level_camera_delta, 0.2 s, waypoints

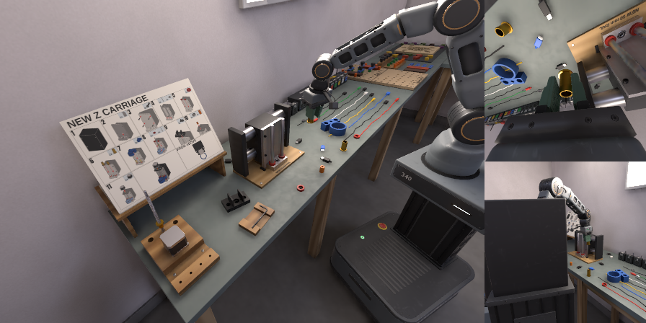R 250 430 849, -6 99 13, -88 0 -48, 22. Base. Camera 637, -5 61 79, 100 8 0

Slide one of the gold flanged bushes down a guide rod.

R461465481500485500497
